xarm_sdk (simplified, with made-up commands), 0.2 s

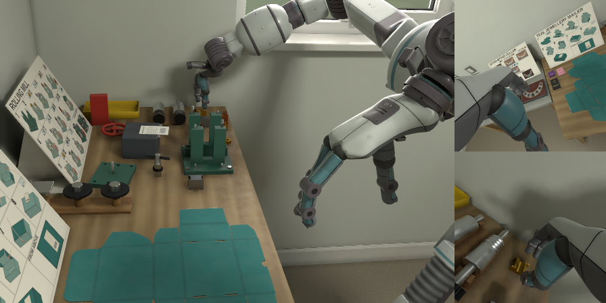R 413 -938 60, -1 -3 -100, -9 -100 3, 40, tips 21 28 153, 34 88 155, 9 88 154. L 563 210 372, 0 0 -100, -100 0 0, 119, tips 21 13 152, 30 -130 154, 6 -130 154. Base. Camera 952 702 758, -33 -82 -47, -94 34 5
right.set_servo_cartesian([413.1, -938.4, 59.8, 178.2, 0.2, -5.3])
right.set_gripper_position(287)
right.move_thumb(21.3, 27.7, 153.5)
right.move_index(33.6, 88.2, 154.6)
right.move_middle(9.2, 88.2, 154.4)
left.set_servo_cartesian([563.2, 209.9, 371.9, -180.0, 0.0, -90.0])
left.set_gripper_position(850)
left.move_thumb(21.4, 13.5, 151.9)
left.move_index(30.0, -129.6, 153.6)
left.move_middle(5.8, -130.1, 154.5)
base.move(0.0, 0.0, 0.0)

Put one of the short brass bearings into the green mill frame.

right.set_servo_cartesian([419.5, -938.4, 43.3, 178.2, 0.3, -5.3])
right.set_gripper_position(286)
right.move_thumb(21.2, 27.8, 153.5)
right.move_index(33.8, 87.9, 154.6)
right.move_middle(9.2, 87.8, 154.6)
left.set_servo_cartesian([563.6, 209.5, 371.8, -180.0, 0.0, -89.9])
base.move(0.1, -0.1, 0.0)
